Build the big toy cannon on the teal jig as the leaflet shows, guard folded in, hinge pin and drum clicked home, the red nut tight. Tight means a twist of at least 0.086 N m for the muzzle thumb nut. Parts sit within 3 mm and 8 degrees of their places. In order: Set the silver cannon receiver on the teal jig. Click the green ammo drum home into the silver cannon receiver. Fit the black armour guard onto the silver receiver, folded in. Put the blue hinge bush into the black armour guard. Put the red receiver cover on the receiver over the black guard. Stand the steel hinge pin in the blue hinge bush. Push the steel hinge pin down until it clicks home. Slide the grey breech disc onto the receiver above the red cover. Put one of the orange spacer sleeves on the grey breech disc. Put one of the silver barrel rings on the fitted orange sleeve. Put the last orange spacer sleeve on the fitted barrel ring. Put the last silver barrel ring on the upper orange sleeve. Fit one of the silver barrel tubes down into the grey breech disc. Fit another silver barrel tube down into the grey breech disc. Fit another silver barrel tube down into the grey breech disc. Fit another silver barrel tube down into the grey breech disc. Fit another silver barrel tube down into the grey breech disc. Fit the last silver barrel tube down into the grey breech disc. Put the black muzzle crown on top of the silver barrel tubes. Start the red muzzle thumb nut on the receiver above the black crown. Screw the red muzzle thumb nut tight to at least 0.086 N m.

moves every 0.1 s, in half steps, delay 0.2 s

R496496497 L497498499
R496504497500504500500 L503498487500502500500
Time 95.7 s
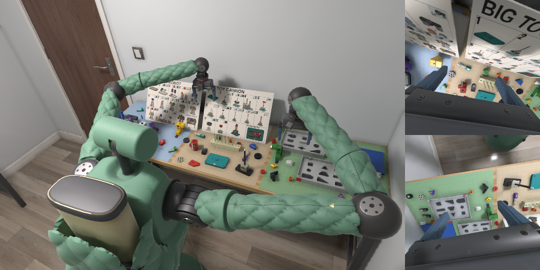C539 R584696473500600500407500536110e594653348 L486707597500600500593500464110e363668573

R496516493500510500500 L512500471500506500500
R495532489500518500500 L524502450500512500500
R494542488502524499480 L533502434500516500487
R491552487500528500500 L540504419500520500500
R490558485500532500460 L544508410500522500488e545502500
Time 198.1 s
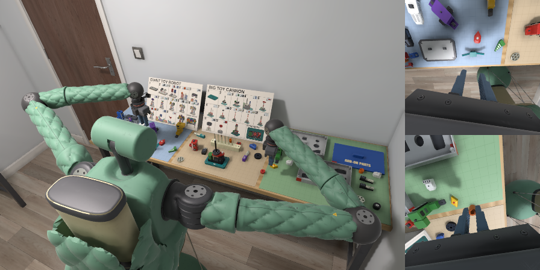C539 R563741489500600500456500410015e609700370 L399714555499600500575500434029e275654535

R409456537
R411456537e498504615
R410454539e495496617
R412456538e488498618
R411458537
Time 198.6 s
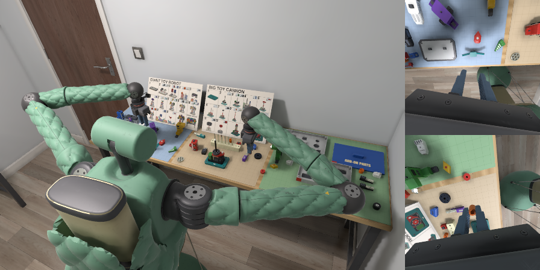C539 R539729501500600500456500410015e611703399 L399714555499600500575500434029e275654534

R409456537
R409456537
R413456536e467476611
R414458535e466446596 Le505496504
R419466535e468426579
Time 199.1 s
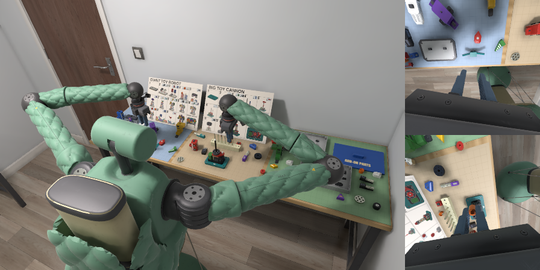C539 R515718512500600500456500410015e607701432 L399714555500600500575500434029e275655534

R431480528e468442566
R455502518e481478541
R479520506e489510523
R494518501e499514507
Re498510505
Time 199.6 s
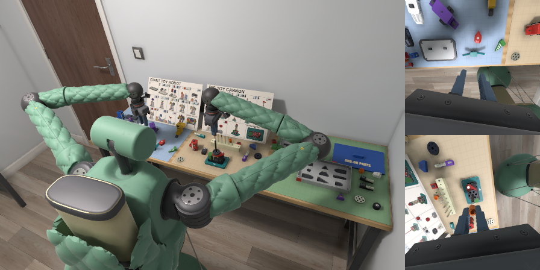C539 R498714521500600500456500410015e599686452 L399715555500600500575500434029e275654534

hold
R501496497
hold
hold
R503498496
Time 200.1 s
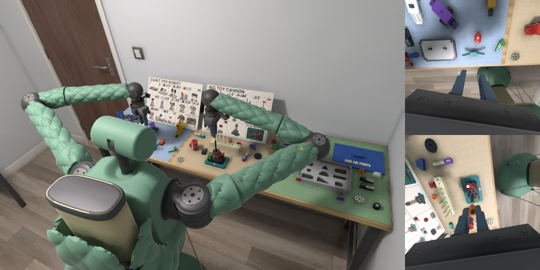C539 R497716521500600500456500410015e599688453 L399714555500600500575500434029e275654534

R504498495
hold
hold
R502498499
hold
R501500497
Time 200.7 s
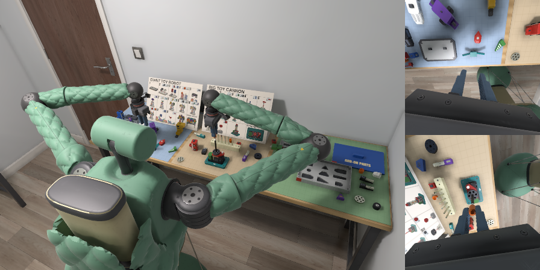C539 R498716521500600500456500410015e599688452 L399714555500600500575500434029e275654534

R500504496
R500508496
R501510497
R501510497
R501508497
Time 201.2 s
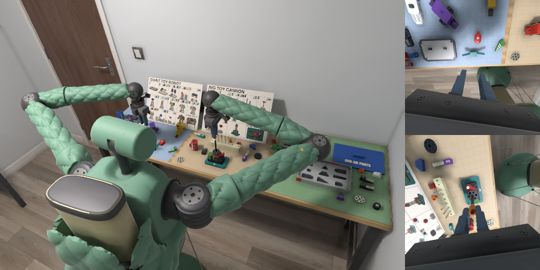C539 R498717520500600500456500410015e600689452 L399714555500600500575500434029e275654534

R501508497
R501508497
R501510497
R501510497
R501510497
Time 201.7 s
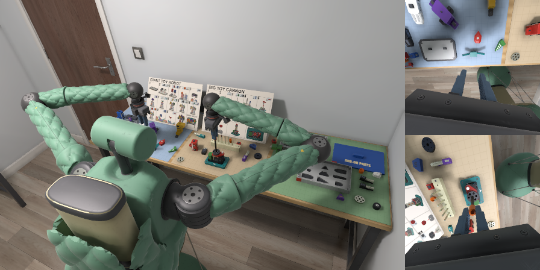C539 R498720520500600500456500410015e600691451 L399714555500600500575500434029e275654534

R499506498
hold
R501500497
hold
hold
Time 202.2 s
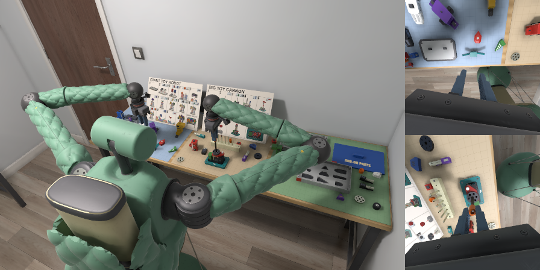C539 R498723520500600500456500410015e600692451 L399714555500600500575500434029e275654534

R501514497 L487502505501498497500
R501534497 L468506512503498496500
R499550498 L449512519504500495500
R499554498 L437516526509500495500
R501550497e501522497 L423520530509500495500
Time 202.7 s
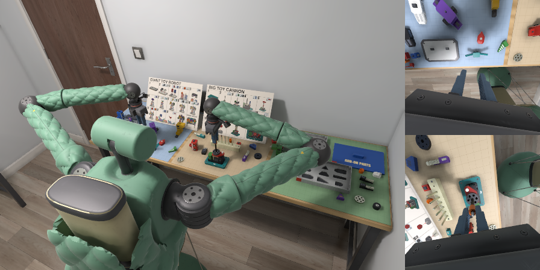C539 R498728520500600500456500410015e600694451 L394716558502600501576499435029e271657532

R502538499 L416522534508500494500e441564445
R502526499 L413522536510500493500e440568439
R501518497 L413520536510500493500e446568438
R501516497 L413524536510500493500
R502510499 L415522537511500495500
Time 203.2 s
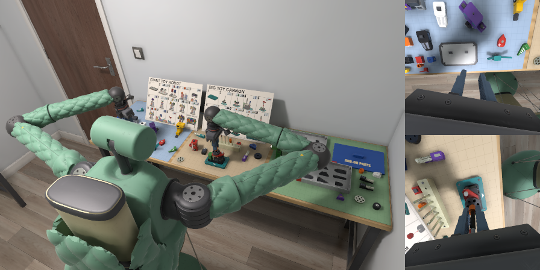C539 R498739520500600500456500410015e601699450 L373722568508599509575499434029e253675517

R502504499 L415522537509500495500
R504500498500500500512 L414522537508500494500
L414522537510500493500
R501498497 L414520535511500495500
R496484497 L413520536511500495500e485554449
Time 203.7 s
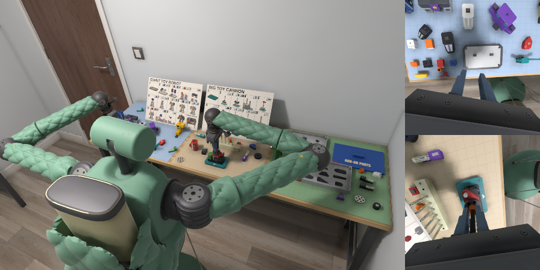C539 R498742520500600500456500410015e601700449 L349729579516597516575499434029e241695499

R488468499499500498500 L414524535510500493500
R468468503498500492500 L419534535510498493500
R443478507495500487507 L430548529507498496500
R421492509492500484500e433464611 L459560516505500497500
R413502511491500482507e421436614 L487566505
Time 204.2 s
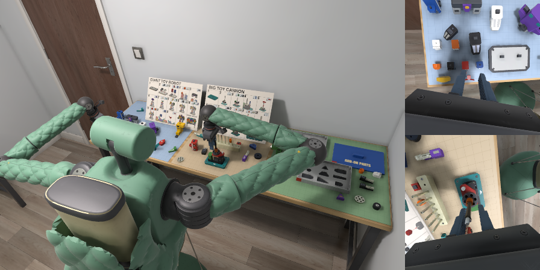C539 R492737521504600498456500410034e598698455 L326738590522594525576499435029e235711483

R408506509492500479500e408412614 L499556498
R408506509492500479506e397420611 L503542496
R410506508493500481500e389420599 L501518497
R410512508493500481507e385440595 Le502486508
R417526509494500483500e386456585
